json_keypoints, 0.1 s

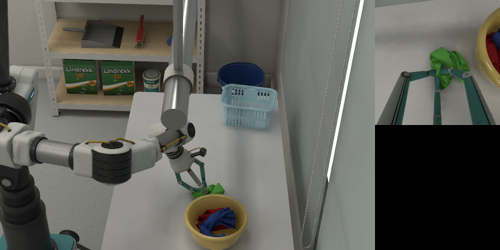R 646 34 16, 43 14 -89, -39 -87 -32, 5, tips 0 -9 200, 10 4 200, -5 3 198. Base. Camera 750 -1510 1475, -8 79 -61, 99 11 0
{"arm": {"points": [594.0, 17.3, 122.9, 650.8, 44.3, 20.0, 641.3, 23.0, 12.1], "thumb": [0.0, -9.3, 199.7], "index": [10.2, 4.0, 199.7], "middle": [-5.4, 2.6, 197.7]}, "base": [0.0, 0.0, 0.000]}

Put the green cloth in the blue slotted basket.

{"arm": {"points": [594.3, 17.5, 142.8, 658.3, 60.9, 45.7, 633.9, 6.4, 25.7], "thumb": [0.0, 21.6, 185.3], "index": [-27.2, -15.9, 178.6], "middle": [26.9, -15.3, 179.4]}, "base": [0.1, 0.0, 0.000]}
